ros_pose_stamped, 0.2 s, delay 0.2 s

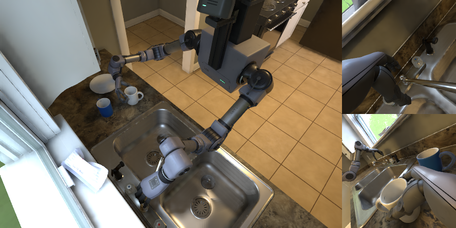R 440 -331 67, -43 80 -42, 88 47 0, 88, tips 15 -6 125, 25 96 127, 5 99 125, -15 99 122, -39 98 106. L 668 258 142, 0 0 -100, -97 24 0, 80, tips 15 1 124, 25 -94 125, 5 -94 125, -15 -95 122, -38 -94 107. Base. Camera 763 496 950, -38 -49 -78, -80 60 1
right_pose: {position: {x: 0.4398, y: -0.3315, z: 0.0667}, orientation: {x: -0.432, y: -0.724, z: -0.276, w: 0.462}}
right_gripper: {position: 0.0884}
right_thumb: {thumb_x: 0.0153, thumb_y: -0.0056, thumb_z: 0.1246}
right_index: {index_x: 0.0250, index_y: 0.0962, index_z: 0.1271}
right_middle: {middle_x: 0.0050, middle_y: 0.0994, middle_z: 0.1252}
right_ring: {ring_x: -0.0155, ring_y: 0.0991, ring_z: 0.1217}
right_little: {little_x: -0.0388, little_y: 0.0976, little_z: 0.1055}
left_pose: {position: {x: 0.6680, y: 0.2576, z: 0.1422}, orientation: {x: 0.615, y: -0.789, z: 0.001, w: 0.000}}
left_gripper: {position: 0.0799}
left_thumb: {thumb_x: 0.0151, thumb_y: 0.0007, thumb_z: 0.1244}
left_index: {index_x: 0.0248, index_y: -0.0940, index_z: 0.1252}
left_middle: {middle_x: 0.0050, middle_y: -0.0944, middle_z: 0.1253}
left_ring: {ring_x: -0.0151, ring_y: -0.0949, ring_z: 0.1217}
left_little: {little_x: -0.0379, little_y: -0.0936, little_z: 0.1074}
base: {forward: 0.0000, left: 0.0000, turn_left: 0.000}

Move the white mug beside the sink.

right_pose: {position: {x: 0.4395, y: -0.3315, z: 0.0666}, orientation: {x: -0.432, y: -0.724, z: -0.276, w: 0.462}}
right_gripper: {position: 0.0795}
right_thumb: {thumb_x: 0.0154, thumb_y: 0.0037, thumb_z: 0.1243}
right_index: {index_x: 0.0260, index_y: 0.1040, index_z: 0.1249}
right_middle: {middle_x: 0.0050, middle_y: 0.0912, middle_z: 0.1252}
right_ring: {ring_x: -0.0152, ring_y: 0.0910, ring_z: 0.1217}
right_little: {little_x: -0.0371, little_y: 0.0907, little_z: 0.1089}
left_pose: {position: {x: 0.6679, y: 0.2576, z: 0.1421}, orientation: {x: 0.615, y: -0.789, z: 0.001, w: 0.000}}
left_gripper: {position: 0.0803}
left_thumb: {thumb_x: 0.0152, thumb_y: 0.0010, thumb_z: 0.1243}
left_index: {index_x: 0.0246, index_y: -0.0941, index_z: 0.1252}
left_middle: {middle_x: 0.0050, middle_y: -0.0937, middle_z: 0.1253}
left_ring: {ring_x: -0.0155, ring_y: -0.0946, ring_z: 0.1217}
left_little: {little_x: -0.0384, little_y: -0.0940, little_z: 0.1069}
